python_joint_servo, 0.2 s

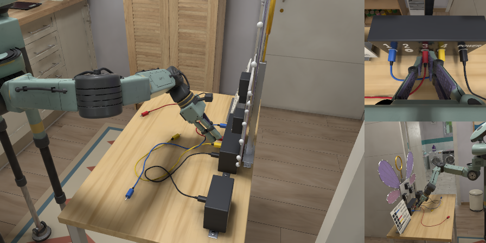R joints 7 104 -106 109 56 -74 -79, 718 365 55, 64 13 -76, 20 -98 0, 13. Torso joints 617. Base. Camera 1003 -451 675, -37 74 -55, 89 45 1
arm.servo_j([0.123, 1.821, -1.846, 1.905, 0.986, -1.288, -1.383])
arm.gripper.move(0.013)
torso.move(0.617)
base.move(0.000, 0.000, 0.000)

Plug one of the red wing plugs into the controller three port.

arm.servo_j([0.121, 1.815, -1.851, 1.887, 0.977, -1.278, -1.393])
arm.gripper.move(0.000)
